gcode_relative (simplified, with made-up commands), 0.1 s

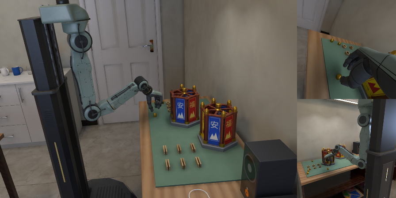R 460 222 78, 4 4 -100, 69 72 5, 35, tips 20 29 148, 31 83 150, 8 83 150, -13 49 79. Base. Camera 394 -1309 774, 2 93 -38, 100 -5 -7

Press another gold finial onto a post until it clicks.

G91 G1 X0.1 Y0.0 Z-7.4 A0.0 B0.0 C0.0 S34.8
